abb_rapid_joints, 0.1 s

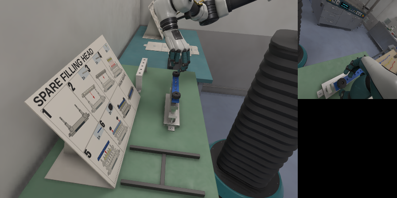R joints 15 57 95 91 -89 -57, 422 -415 162, 0 0 -100, 40 92 0, 39, tips 15 20 124, 24 74 125, 6 73 125, -9 40 66, -22 39 59. Torso joints 436. Base. Camera 1023 -122 470, -66 -46 -59, -60 79 6
MoveAbsJ [15.0,57.3,95.3,90.7,-88.6,-57.2], vmax, fine, tool0;
g_MoveTo 38.5;
Set_thumb [14.5,20.1,123.9];
Set_index [23.7,73.7,125.2];
Set_middle [5.9,73.4,125.2];
Set_ring [-9.5,39.7,66.0];
Set_little [-21.6,39.2,59.3];
Set_torso [435.9];
Set_base [0.0,0.0,0.0];

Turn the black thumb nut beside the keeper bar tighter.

MoveAbsJ [15.7,54.5,93.6,88.0,-89.4,-58.4], vmax, fine, tool0;
g_MoveTo 24.7;
Set_thumb [15.5,33.1,121.9];
Set_index [22.7,67.7,124.2];
Set_middle [5.9,67.4,123.2];
Set_ring [-9.5,40.7,64.0];
Set_little [-20.5,39.2,58.3];
